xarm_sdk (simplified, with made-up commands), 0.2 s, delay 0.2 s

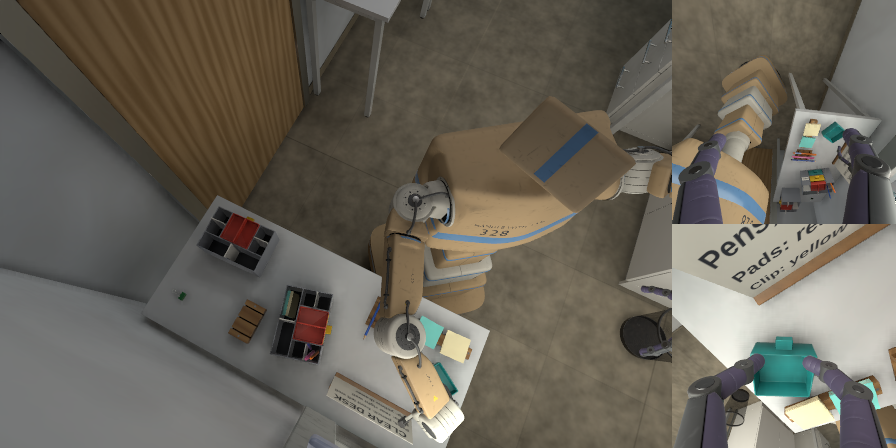R 486 -277 73, -6 16 -99, -94 -35 0, 42, tips 0 -30 146, 0 29 147. L 370 212 383, -9 -27 -96, 90 -43 3, 126, tips 0 75 146, 0 -74 147. Base. Camera 314 -507 1316, -30 5 -95, 17 99 0
right.set_servo_cartesian([485.6, -277.4, 73.2, -179.9, 9.8, -69.7])
right.set_gripper_position(283)
right.move_thumb(0.0, -29.7, 145.8)
right.move_index(0.0, 28.8, 146.5)
left.set_servo_cartesian([370.4, 212.4, 383.4, 178.1, 16.4, 64.0])
left.set_gripper_position(850)
left.move_thumb(0.0, 74.6, 146.0)
left.move_index(0.0, -74.0, 146.6)
base.move(0.0, 0.0, 0.0)

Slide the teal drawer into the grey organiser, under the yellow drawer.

right.set_servo_cartesian([487.0, -273.5, 38.1, -179.9, 9.8, -69.2])
right.set_gripper_position(281)
right.move_thumb(0.0, -29.8, 145.8)
right.move_index(0.0, 28.9, 146.5)
left.set_servo_cartesian([370.5, 212.4, 383.4, 178.1, 16.3, 64.0])
